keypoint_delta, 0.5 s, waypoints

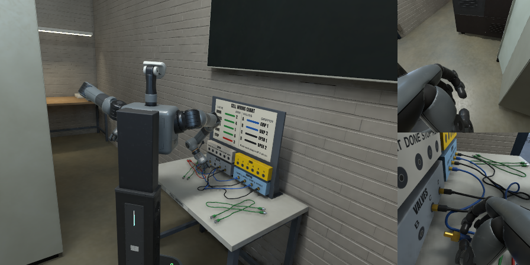R 113 767 1737, 44 86 26, 37 9 -93, 0, tips 17 33 107, 25 55 109, 6 45 63, -14 43 55. L -587 583 1724, -39 87 32, 24 -24 94, 8, tips 17 -29 107, 25 -64 108, 6 -43 74, -13 -40 67. Base. Camera 807, 2 27 96, 100 -6 0

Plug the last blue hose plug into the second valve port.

R499499500502500496499499504t503508496i499492495m500500501r500500501 L500500500501499504499501496t500500500i500500500m500500500r500500501 B500500500
